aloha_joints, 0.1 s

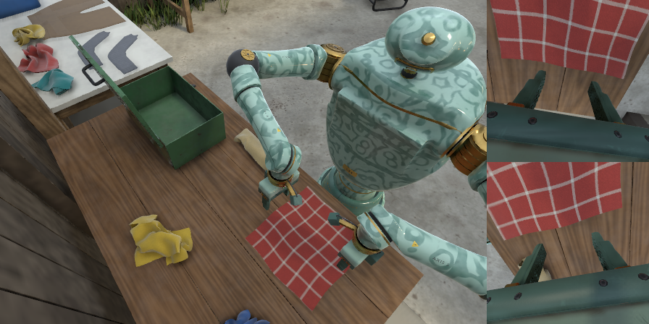R joints 118 20 -110 102 -102 87 -37, 473 -57 123, 0 0 -100, 100 -3 0, 70. L joints 101 49 -90 120 125 -109 15, 439 198 117, -1 0 -100, -100 2 1, 65. Torso joints 254. Base. Camera 793 201 863, -36 -47 -81, -78 63 -2
[1.757, 0.854, -1.578, 2.090, 2.176, -1.908, 0.259, 0.59, 2.060, 0.349, -1.928, 1.778, -1.785, 1.516, -0.639, 0.64, 0.254, 0.000, 0.000, 0.000]

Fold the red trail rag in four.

[1.759, 0.850, -1.579, 2.090, 2.177, -1.909, 0.263, 0.59, 2.060, 0.353, -1.928, 1.782, -1.786, 1.514, -0.638, 0.64, 0.254, 0.003, 0.022, 0.000]
